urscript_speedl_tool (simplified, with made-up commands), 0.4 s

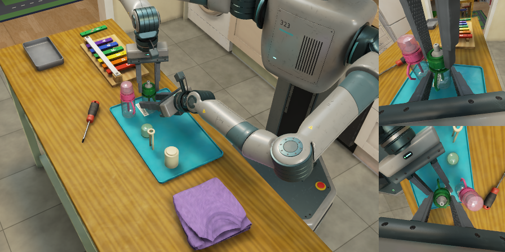R -100 894 1062, 0 100 -1, -98 0 -18, 45. L -100 954 1061, -66 50 55, 64 0 77, 48. Camera 1002, 3 71 70, 100 -4 0

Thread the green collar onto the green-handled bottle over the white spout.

right: speedl(in_tool([0.002, 0.000, -0.001, -0.01, 0.00, 1.13]), a=5)
right: rq_move(179)
left: speedl(in_tool([0.000, 0.000, 0.000, 0.00, 0.00, 0.00]), a=5)
left: rq_move(175)
